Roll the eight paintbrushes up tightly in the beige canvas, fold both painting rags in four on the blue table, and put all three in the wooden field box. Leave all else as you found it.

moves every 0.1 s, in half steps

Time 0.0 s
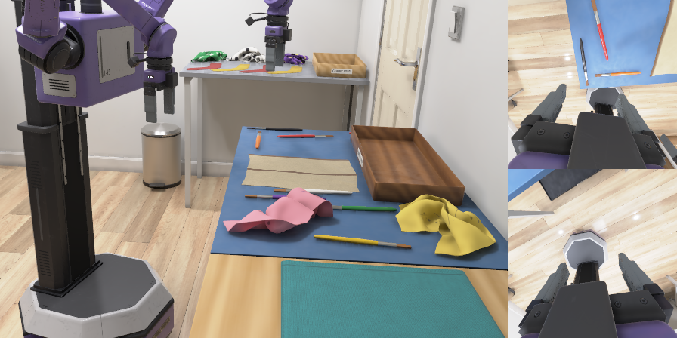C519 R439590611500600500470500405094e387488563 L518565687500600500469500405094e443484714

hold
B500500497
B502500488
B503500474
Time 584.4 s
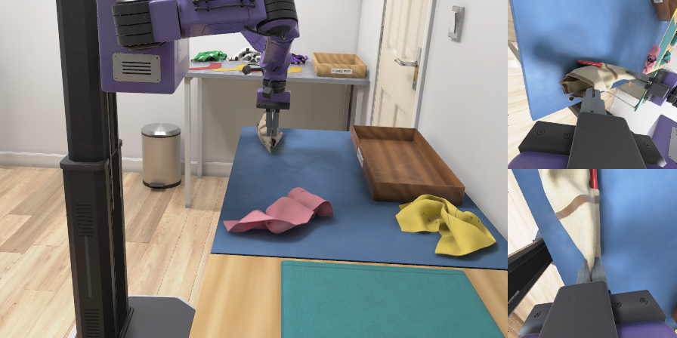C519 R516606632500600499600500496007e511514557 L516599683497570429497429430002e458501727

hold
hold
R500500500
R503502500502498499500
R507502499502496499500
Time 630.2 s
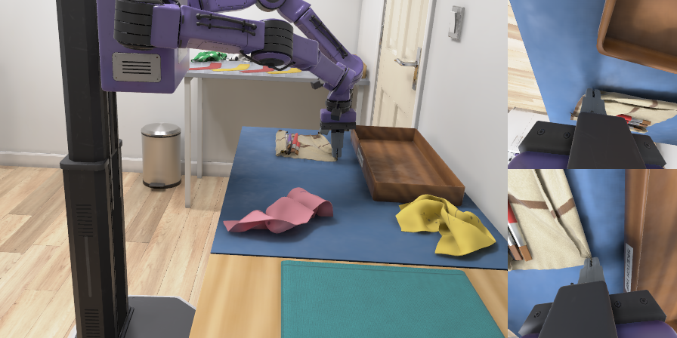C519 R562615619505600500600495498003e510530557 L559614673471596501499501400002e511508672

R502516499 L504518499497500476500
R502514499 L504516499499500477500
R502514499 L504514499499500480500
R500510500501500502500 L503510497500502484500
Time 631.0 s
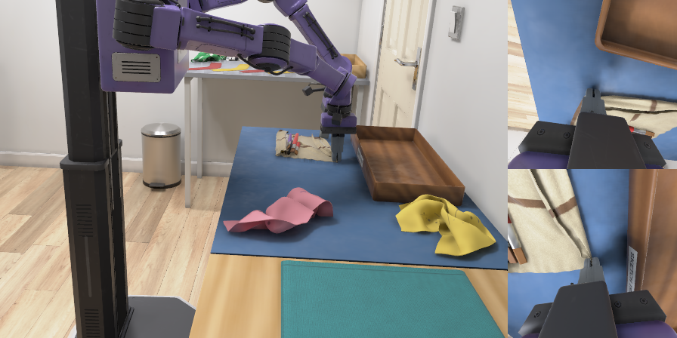C519 R562618618504600500600496498003e509533559 L560617673486599500499500400002e510502673

L500504500500500500510
hold
hold
L500500500500500500497
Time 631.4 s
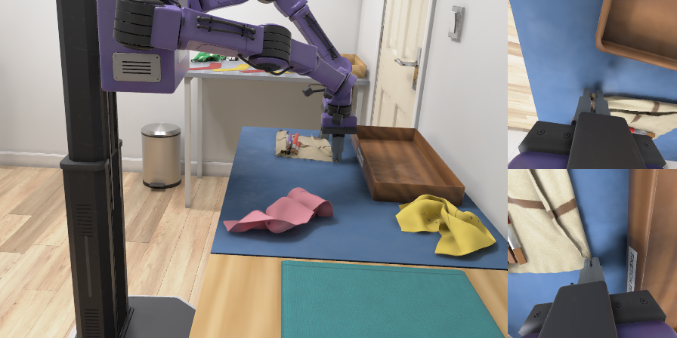C519 R563618618503600500600497498003e509533559 L560618673486599500499500400011e510503673

hold
L500500500500500500504
L500500500500500500515
hold
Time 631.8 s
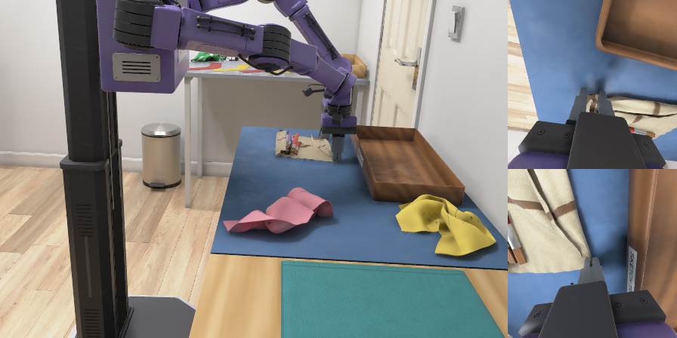C519 R563618618503600500600497498003e509533559 L560618673486599500499500400022e510503673

L500496500
L496482495500500497500
L487464488500500494516
L471454472499502490500
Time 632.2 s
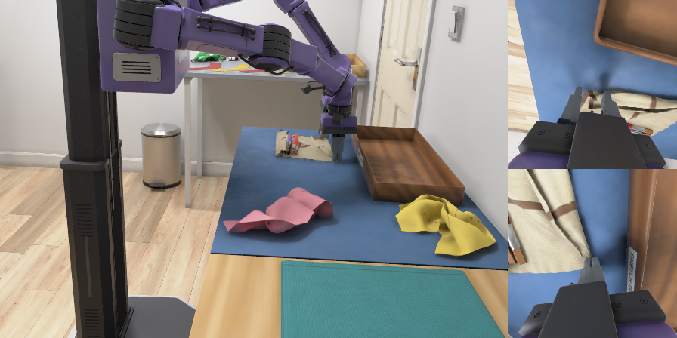C519 R563618619503600500600497498003e509533559 L559614672488599501499500400038e509500673

L455452457499502487530
L443466446499504487500
L439482442499504487518
L445504449498504489500
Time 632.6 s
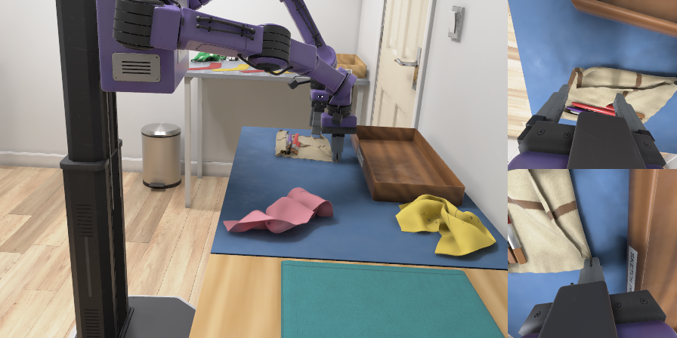C519 R562618618503600500600497498003e509533559 L550609663496600501496500400086e504487669

L459520462499502490500
L475522477499502493500
hold
hold
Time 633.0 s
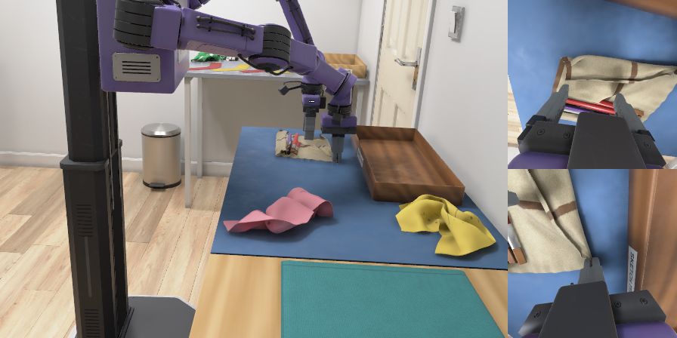C519 R563618618503600500600497498003e509533559 L546612659500600500495500400086e504484665

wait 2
L498502501
L497508500
L496516501
L497524500
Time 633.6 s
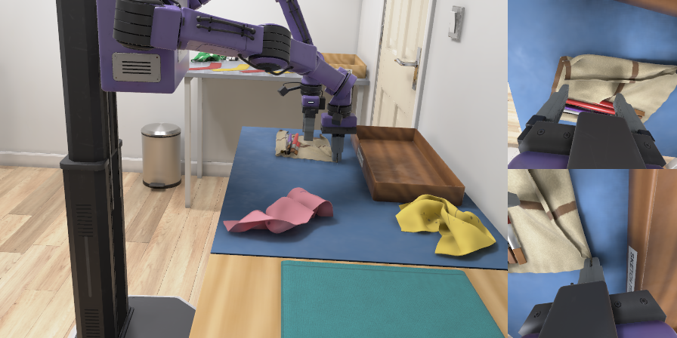C519 R563618618504600500600497498003e509533559 L545613659500600500495500400086e504485665

L504530499
L514530498
L524522497
L536510498
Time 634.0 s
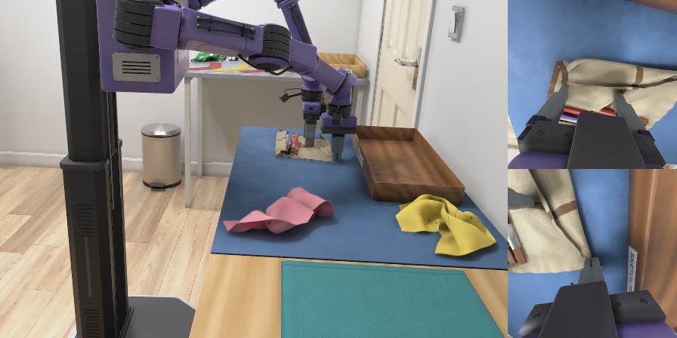C519 R563618618504600500600496498003e509533559 L547618659500600500495500400086e506490665

L540502497
L543500497
L543500494
L544500496499502498500
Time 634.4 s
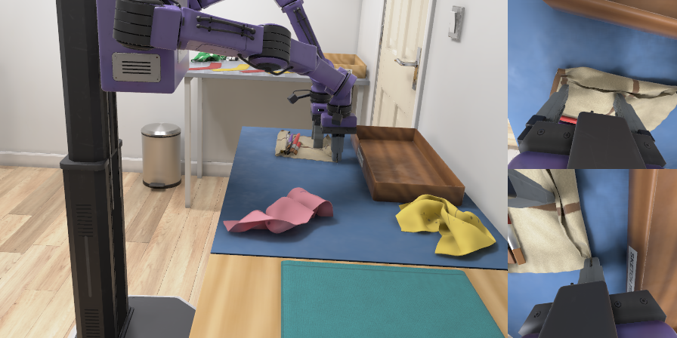C519 R563618618504600500600496498003e509533559 L554618658500600500495500400086e508493665

L543500494500504497500
L544498496500504497500
L543500494500504497500
L544500496500504497500
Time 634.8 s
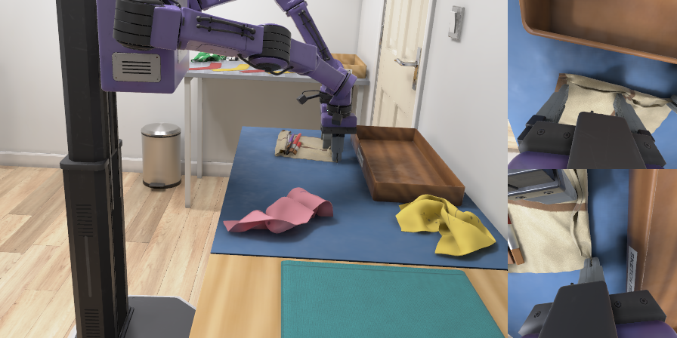C519 R563618618504600500600496498003e509533559 L561618658501600500493500400086e509497665

L543500494499504496500
L543500494499504496500
L540500494500502494500
L536500495500502494500
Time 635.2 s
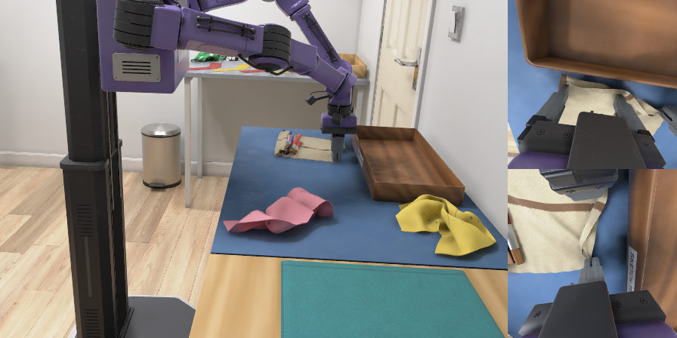C519 R563618618504600500600496498003e509533559 L568618657503600500491500400086e510502664

L529498496
L519500497
hold
hold
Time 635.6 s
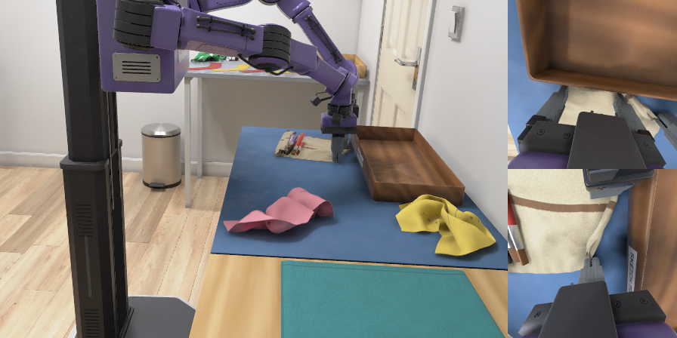C519 R563618618504600500600496498003e509533559 L572618656505600500491500400086e511504664

hold
hold
hold
R502500499500502500510 L501492502500502500500
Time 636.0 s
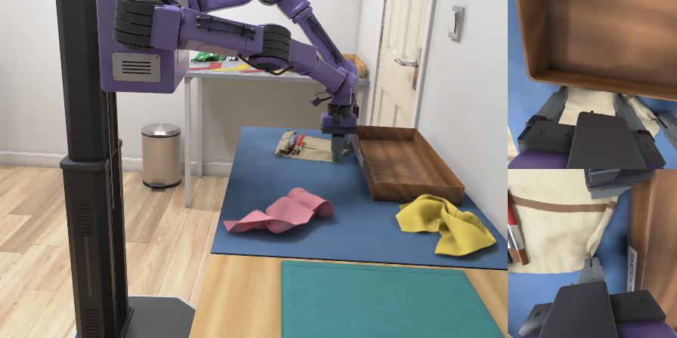C519 R563618618504600500600496498003e509533559 L572618656505600500491500400086e511504664

R504500499500504500509 L498484504
R509500498499506498500 L492472509500504500500
R514500498500506497500 L485464516500506500497
R519500497499506496500 L474462525500508503497
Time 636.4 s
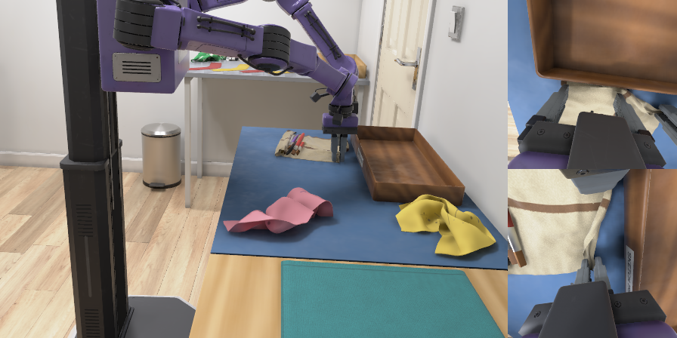C519 R564618618504600500600496495012e509534560 L572615657505600500489500401086e510500665

R520500496500506494500 L466464535500508503496
R520500496499506496500 L460472540501508504500
R517496498500506497503 L459478544500508503496e480464538
R505480503502508499500 L457484545500506503500e479468540
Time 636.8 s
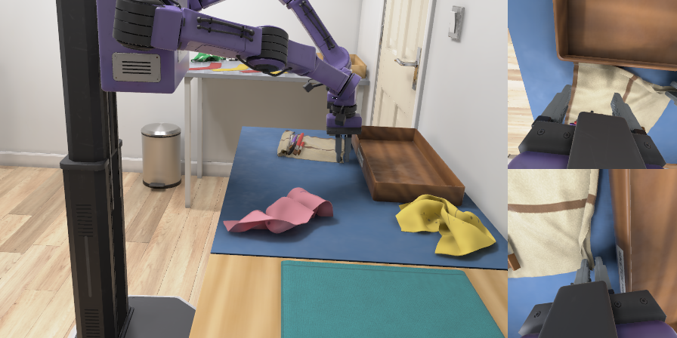C519 R567618618506600499599494491015e508535562 L565609664504600500484500401076e507492670

R491462508500508500503 L454488545500506503496e479470540
R464446523500510503500 L453492544500506503500
R437442537501512504503e516452476 L453496544500506503496
R416452547501512504500 L453498544501506502500
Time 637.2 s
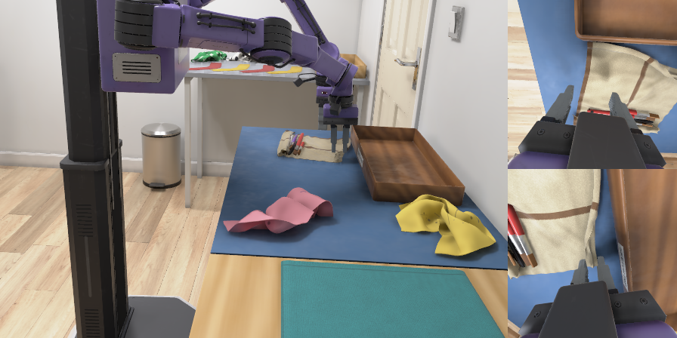C519 R563611621505600499599495486021e510528559 L558608671503600499480500402068e503488677

R406464553501512504504 L450502543503508503496
R398478554500512506500 L452504539501508504500
R397488552501512507503 L454506535501508504496
R409498542501512507500e497484508 L463506524500506503500
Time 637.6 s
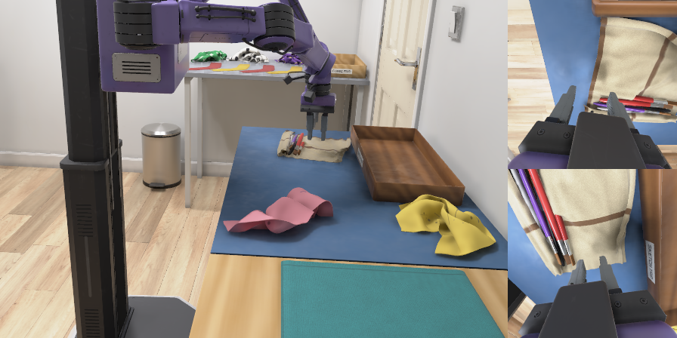C519 R546606630503600500598497479028e510521559 L550608678501600500476500403060e500485681

R426504530501512507500 L472506514501506502496
R453506517 L484504506
L496502501500502500496
hold
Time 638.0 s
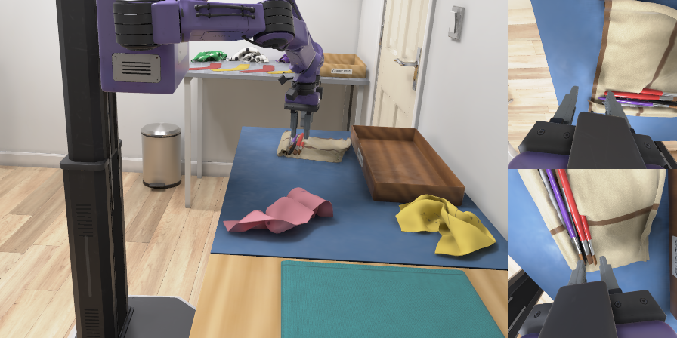C519 R537606633500600500596500473028e510520560 L546609680500600500473500404052e499484682

L500500500500500500496
hold
L499500498500500500496
hold
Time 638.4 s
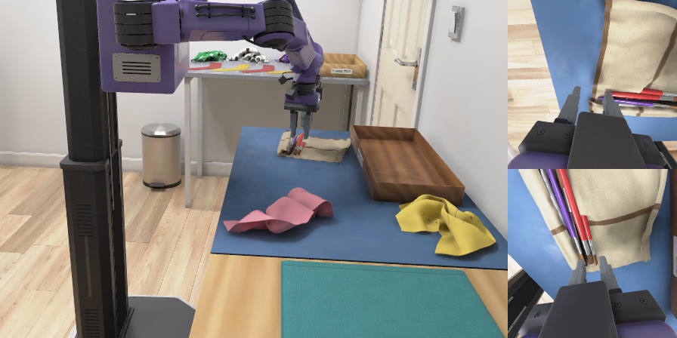C519 R536607634500600500596500473028e510520560 L546609680500600500473500404044e499484682

L500500500500500500496
hold
L500500500500500500496
hold
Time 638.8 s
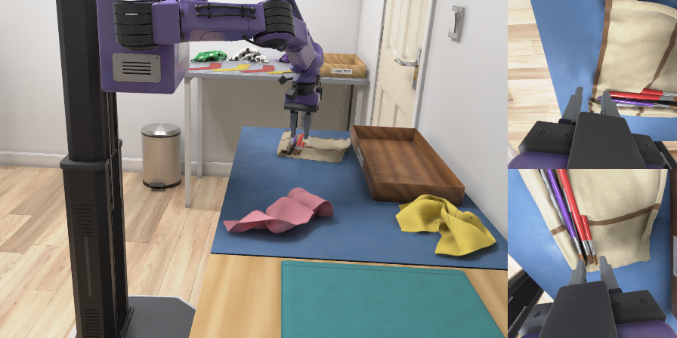C519 R537607634500600500596500473028e510520560 L546609680500600500473500404036e499484682

L499500498500500500496
hold
L500500500500500500494
R500504497 L502500499
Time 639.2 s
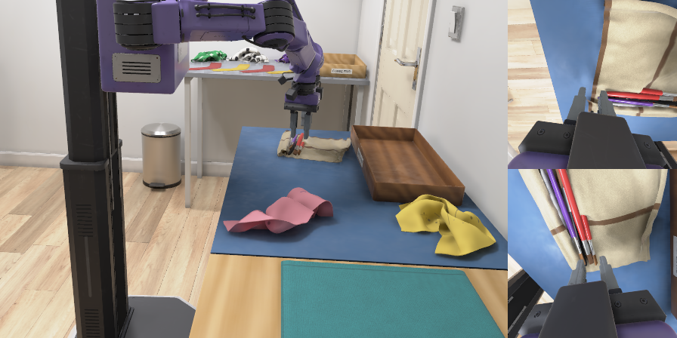C519 R537607633500600500596500473028e510520560 L546609680500600500473500404026e499484682

R503508495500498500500 L505502496
R505514490500496500500 L509506492
R508516488500494500497 L512510489
R508520488500494500500 L514512488
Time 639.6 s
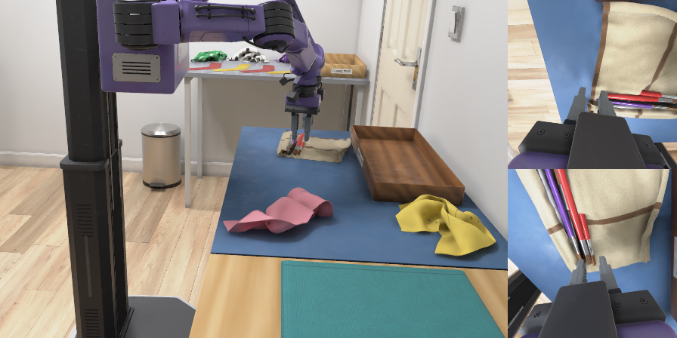C519 R537608633500600500597500475027e510521559 L547610679500600500473500404026e500485682

R506522489500494500500 L512514489
R505524490500494500500 L512516489
R505524493500494500500 L511516491
R502524496 L509518489
